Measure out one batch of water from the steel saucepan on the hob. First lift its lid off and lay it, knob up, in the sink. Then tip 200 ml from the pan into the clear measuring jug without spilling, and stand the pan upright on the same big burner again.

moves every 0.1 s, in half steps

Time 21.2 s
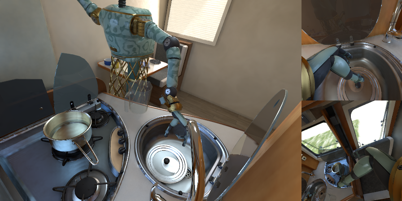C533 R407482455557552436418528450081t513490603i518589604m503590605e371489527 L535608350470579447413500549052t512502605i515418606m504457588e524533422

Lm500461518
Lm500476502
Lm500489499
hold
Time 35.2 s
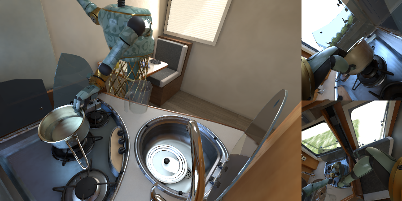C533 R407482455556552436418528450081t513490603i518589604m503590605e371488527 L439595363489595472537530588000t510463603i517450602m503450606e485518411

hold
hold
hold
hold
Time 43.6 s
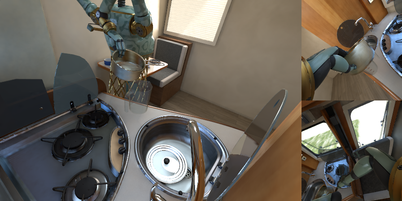C533 R406482456557552436418528450081t513490603i518589604m503590605e371488527 L464554427517597485423523560000t511463603i518450602m504450606e472475449

L506498521498492496500e489508493
L506498519498494498500e488506501
L504498518498496498500e490506499
L504498516498496498500
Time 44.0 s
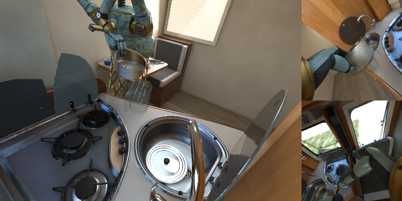C533 R407482455557552436418528450081t513490603i518589604m503590605e371488527 L465555431518597486420523556000t511463603i518450602m504450606e472475448

L503496514498496496500
L503496510499498494500e493510487
L503496506497500494500e494510485
L502498504e494504497
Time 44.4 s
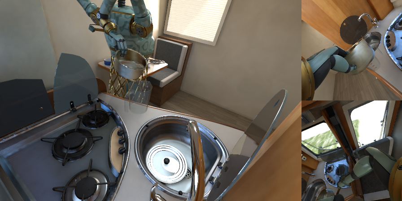C533 R406482456557552436418528450081t513490603i518589604m503590605e371488527 L465555432519597486420523555000t511463603i518450602m504450606e472476446

Le492502503
L502496504498500496500
L502494504
hold
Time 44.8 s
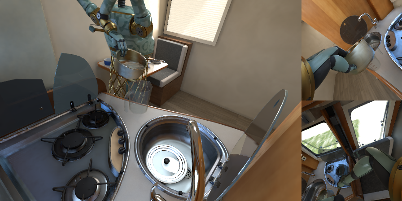C533 R407482455557552436418528450081t513490603i518589604m503590605e371488527 L465555432519597486420524555000t511463603i518450602m504450606e471477446

hold
L502496502498500496500
hold
hold
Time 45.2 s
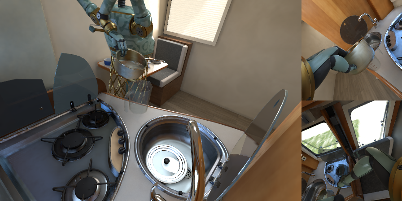C533 R407482456557552436418528450081t513490603i518589604m503590605e371488527 L465555432519597486420524555000t511463603i518450602m504450606e471477446

hold
hold
hold
hold
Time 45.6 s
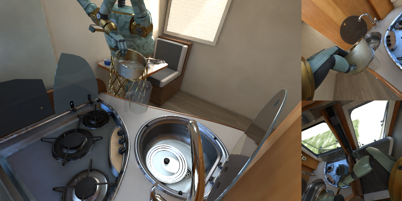C533 R407482455557552436418528450081t513490603i518589604m503590605e371488527 L465555432519597486420524555000t511463603i518450602m504450606e471477446

hold
hold
hold
hold
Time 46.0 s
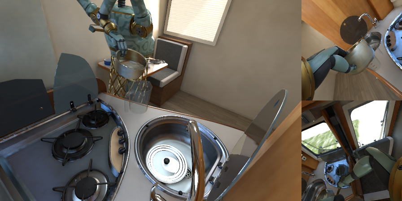C533 R407482456557552436418528450081t513490603i518589604m503590605e371488527 L465555432519597486420524555000t511463603i518450602m504450606e471477446

hold
hold
hold
hold
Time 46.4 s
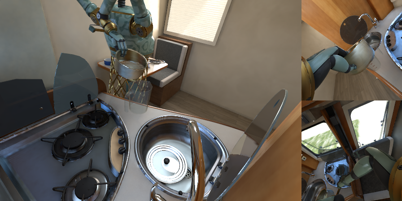C533 R407482455557552436418528450081t513490603i518589604m503590605e371488527 L465555432519597486420524555000t511463603i518450602m504450606e471477446

hold
hold
hold
hold
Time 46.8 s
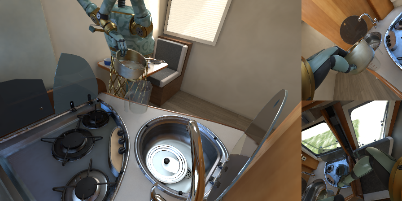C533 R407482455557552436418528450081t513490603i518589604m503590605e371488527 L465555432519597486420524555000t511463603i518450602m504450606e471477446

hold
hold
hold
hold
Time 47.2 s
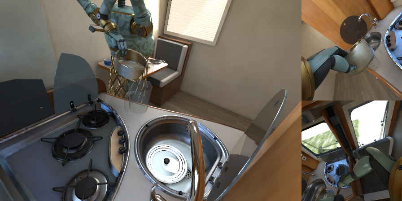C533 R407482455557552436418528450081t513490603i518589604m503590605e371488527 L465555432519597486420524555000t511463603i518450602m504450606e471477446

hold
hold
hold
hold
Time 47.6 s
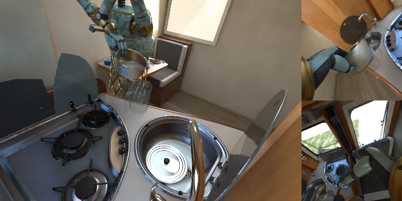C533 R407482456557552436418528450081t513490603i518589604m503590605e371488527 L465555432519597486420524555000t511463603i518450602m504450606e471477446

hold
hold
hold
hold
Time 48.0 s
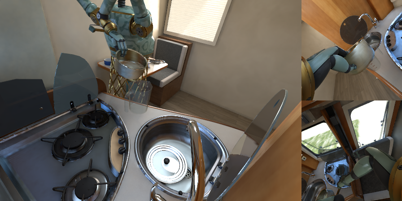C533 R407482455557552436418528450081t513490603i518589604m503590605e371488527 L465555432519597486420524555000t511463603i518450602m504450606e471477446

hold
hold
hold
hold
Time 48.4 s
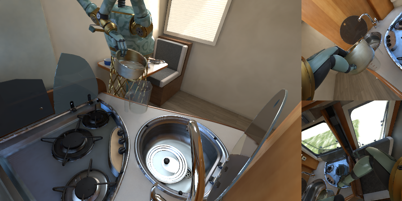C533 R407482455557552436418528450081t513490603i518589604m503590605e371488527 L465555432519597486420524555000t511463603i518450602m504450606e471477446

hold
hold
hold
hold
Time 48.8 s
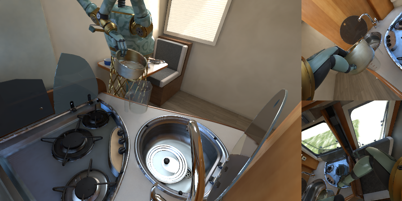C533 R407482456557552436418528450081t513490603i518589604m503590605e371488527 L465555432519597486420524555000t511463603i518450602m504450606e471477446

hold
hold
hold
hold
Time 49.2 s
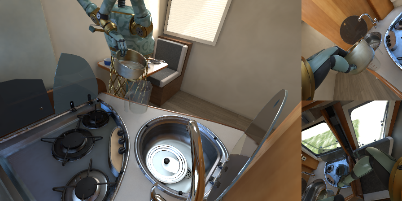C533 R407482456557552436418528450081t513490603i518589604m503590605e371488527 L465555432519597486420524555000t511463603i518450602m504450606e471477446

hold
hold
hold
hold
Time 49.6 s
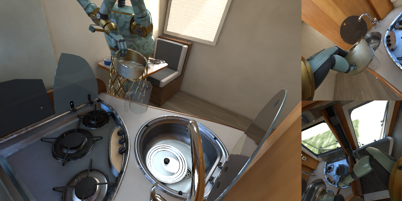C533 R407482455557552436418528450081t513490603i518589604m503590605e371488527 L465555432519597486420524555000t511463603i518450602m504450606e471477446

L504496504
L506498503500498498500
L508498501500498500500
L506496499500500502500
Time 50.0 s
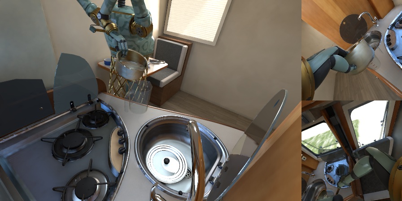C533 R406482456557552436418528450081t513490603i518589604m503590605e371488527 L466556432518598488419522555000t511463603i518450602m504450606e472476446

L506494497502500504500
L508494495503500506500
L508494495503500506500
L508494497505500506500
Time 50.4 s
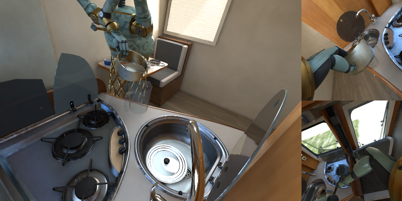C533 R407482455557552436418528450081t513490603i518589604m503590605e371489527 L467556431512599492418515556000t511463603i518450602m504450606e478476444

L510494497505500506500
L510494497503500506500
L508490497503500506500e532506478
L506488497502500504500e531510474
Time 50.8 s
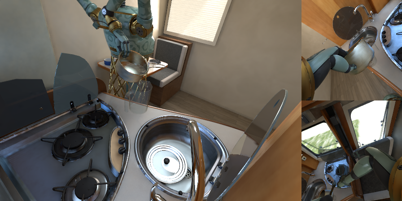C533 R407482456557552436418528450081t513490603i518589604m503590605e371489527 L468555430505600497417505556000t511463603i518450602m504450606e486476440

L504490498500500502500e524506479
L504492500500500502500
L502492502500500502500
L502490502500500502500e520508484
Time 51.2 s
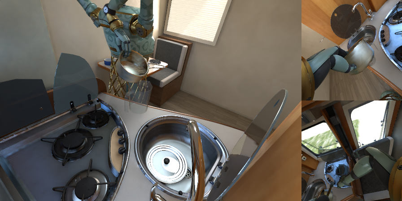C533 R407482455557552436418528450081t513490603i518589604m503590605e371488527 L469554429501600500417501556000t511463603i518450602m504450606e491477437

L502490502500500502500e520510484
L504490502500500500500e513504493
L504490502500500500500e510502495
L502492502500500500500e513504489
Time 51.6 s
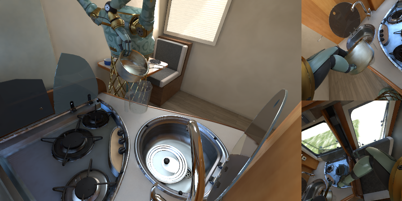C533 R407482455557552436418528450081t513490603i518589604m503590605e371488527 L469553429497600502417497556000t511462603i518450603m504450606e496480434

L502492502500500500500
L502492502500500500500
L502492502500500502500
L502492502
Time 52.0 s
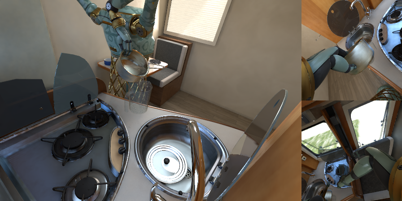C533 R407482455557552436418528450081t513490603i518589604m503590605e371488527 L470552428494600504418493556000t511462603i518450603m504450606e499481433

L504492502500500500500
L504490502500500502500
L504492500
L504492500500500500500
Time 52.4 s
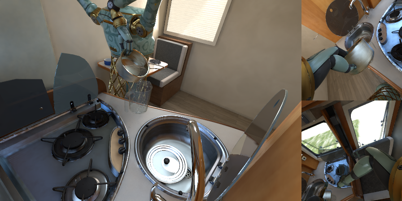C533 R407482455557552436418528450081t513490603i518589604m503590605e371488527 L470551428492600506418490556000t511462603i518450603m504450606e503482433

L502492502500500500500
L502492502500500500500
L502492502500500500500
L502492502500500500500
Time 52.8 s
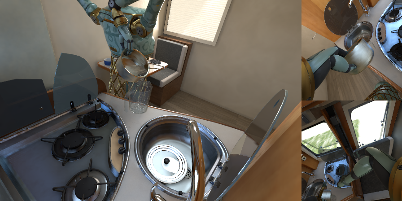C533 R407482455557552436418528450081t513490603i518589604m503590605e371488527 L471551427490599508418487556000t511462603i518450603m504450606e506483433

L502492502500500500500e511512487
L502494502498500500500
L502494502498500500500
Le507512489
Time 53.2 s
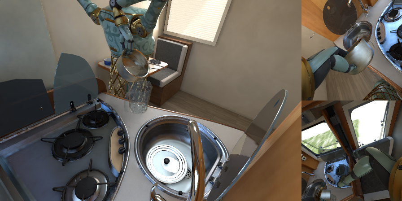C533 R407482455557552436418528450081t513490603i518589604m503590605e371488527 L471550427487599509418485556000t511462603i518450603m504450606e508485431

L502494504500500498500
hold
L500494504498500498500
hold
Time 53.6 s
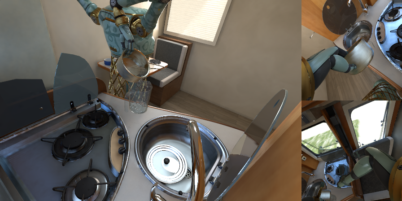C533 R407482455557552436418528450081t513490603i518589604m503590605e371488527 L471550427487599509419484556000t511462603i518450603m504450606e509486430

hold
hold
L498498504498500496500
L497498506495500494500
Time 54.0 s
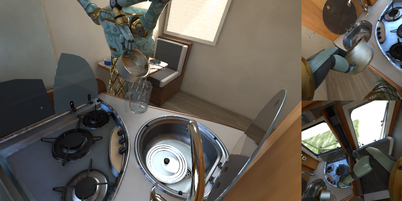C533 R407482455556552436418528450081t513490603i518589604m503590605e371488527 L471550427487599509418485556000t511462603i518450603m504450606e509486430

L495500509493500491500
L493502509493500489500
L491504509493500489500t506476487i499510497m500512493
L491506511491500487500
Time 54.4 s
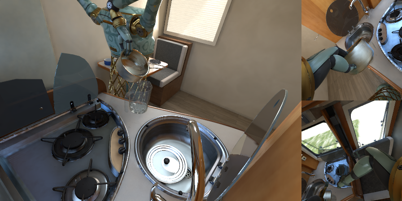C533 R407482455556552436418528450081t513490603i518589604m503590605e371488527 L470552428493600505418491556000t511462603i518449603m504450606e502484431

L493506511491500487500
L493506511491500487500
L495504511491500489500
L497504508493500489500
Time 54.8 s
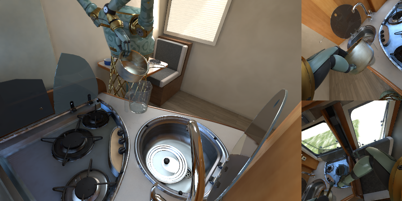C533 R407482455556552436418528450081t513490603i518589604m503590605e371488527 L469554429502600499418502557000t511462603i517450603m504450606e493481432

L499502506495500490500
L498500504495500492500
hold
hold
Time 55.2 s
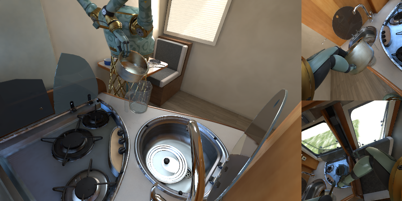C533 R407482455557552436418528450081t513490603i518589604m503590605e371488527 L468555430505600497418505557000t510462603i517450603m504450606e489481432

hold
hold
hold
L502496504
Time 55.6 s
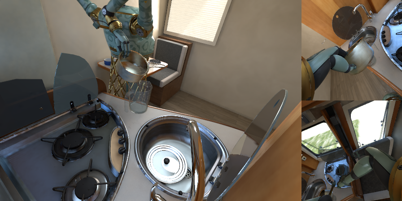C533 R407482455557552436418528450081t513490603i518589604m503590605e371488527 L468555430505600498418505557000t510462603i517450603m504450606e489481432

L502498504
hold
hold
hold
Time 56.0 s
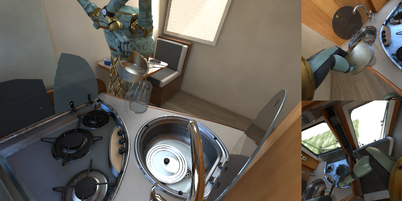C533 R407482455557552436418528450081t513490603i518589604m503590605e371488527 L469555430505600498418505557000t510462603i517450603m504450606e489481432

hold
hold
hold
hold
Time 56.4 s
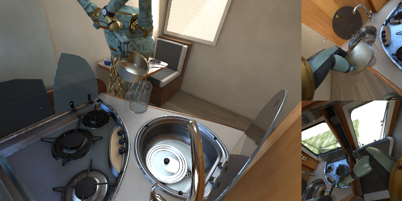C533 R407482455557552436418528450081t513490603i518589604m503590605e371488527 L469555430505600498418505557000t510462603i517450603m504450606e489481432

hold
hold
hold
hold
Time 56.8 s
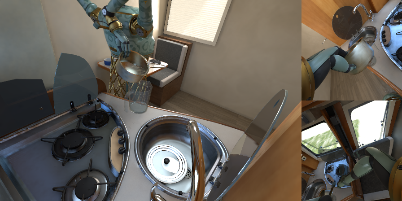C533 R407482455557552436418528450081t513490603i518589604m503590605e371488527 L469555430505600498418505557000t510462603i517450603m504450606e489481432

hold
hold
hold
hold
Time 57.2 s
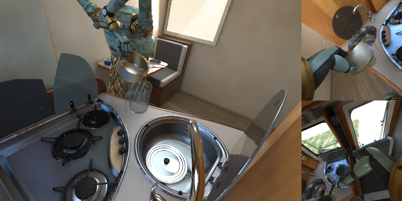C533 R407482455557552436418528450081t513490603i518589604m503590605e371488527 L469555430505600498418505557000t510462603i517450603m504450606e489481432

hold
hold
hold
hold
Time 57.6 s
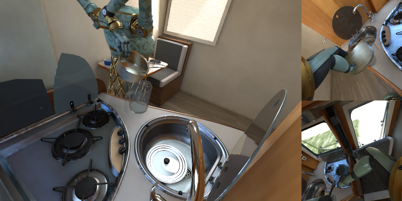C533 R407482455557552436418528450081t513490603i518589604m503590605e371488527 L469555430505600498418505557000t510462603i517450603m504450606e489481432

hold
hold
hold
hold
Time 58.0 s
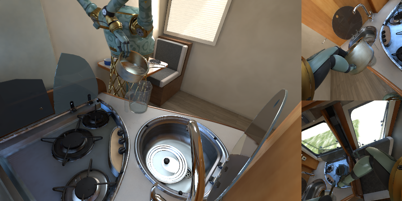C533 R407482455557552436418528450081t513490603i518589604m503590605e371488527 L469555430505600498418505557000t510462603i517450603m504450606e489481432

hold
hold
hold
hold
